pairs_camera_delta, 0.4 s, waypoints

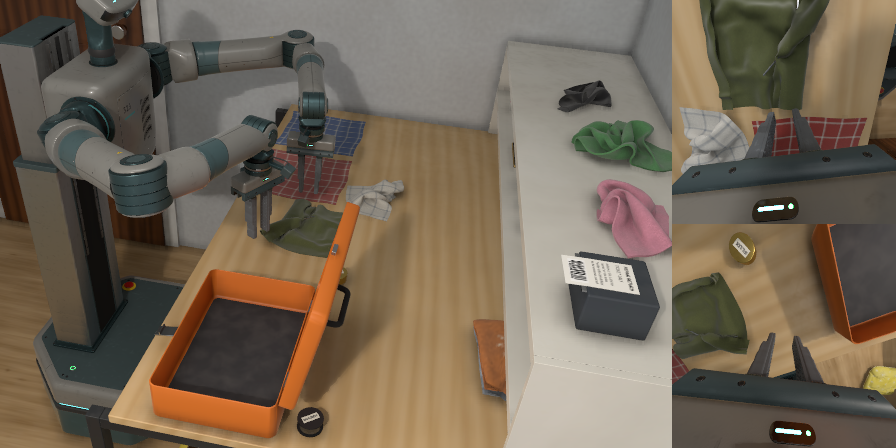R -188 12 1602, -6 82 58, -65 40 -64, 32. L -78 -104 1898, -7 81 58, -99 -11 4, 32. Base. Camera 1068, 6 -82 -57

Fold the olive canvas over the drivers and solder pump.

R: position x=+0 y=+0 z=+0 | L: position x=-4 y=+28 z=-1 rotation rx=-0.7 ry=+4.3 rz=+2.9 | base forward=+0 left=+0 turn_left=+0.0
